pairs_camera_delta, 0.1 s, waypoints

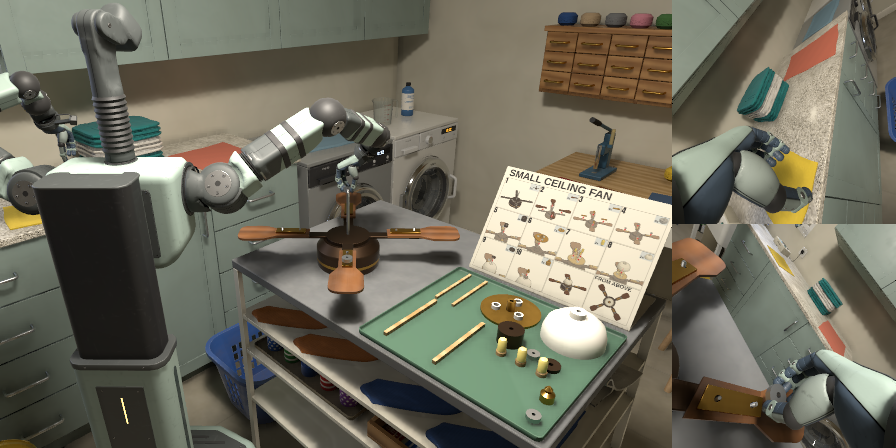R 34 -110 1561, 1 91 42, -85 -21 48, 19, tips 13 22 104, 18 53 106, 4 54 105, -10 48 102. L -792 -204 1492, 1 91 42, 15 42 -90, 48, tips 13 -9 104, 17 -70 106, 4 -70 105, -10 -71 103. Base. Camera 712, -1 -91 -42

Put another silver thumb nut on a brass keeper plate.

R: position x=+2 y=+20 z=+8 rotation rx=+0.0 ry=+0.4 rz=-0.2 grip=-15 thumb thumb_x=+1 thumb_y=+14 thumb_z=-4 index index_x=-1 index_y=-10 index_z=-3 middle middle_x=+0 middle_y=-5 middle_z=-2 ring ring_x=+0 ring_y=+0 ring_z=+0 | L: position x=+0 y=+0 z=-1 rotation rx=+0.0 ry=-0.4 rz=-0.5 grip=+1 thumb thumb_x=+0 thumb_y=+1 thumb_z=+0 index index_x=+1 index_y=+0 index_z=-1 middle middle_x=+0 middle_y=-1 middle_z=+1 ring ring_x=+0 ring_y=+0 ring_z=+0 | base forward=+0 left=+0 turn_left=+0.0
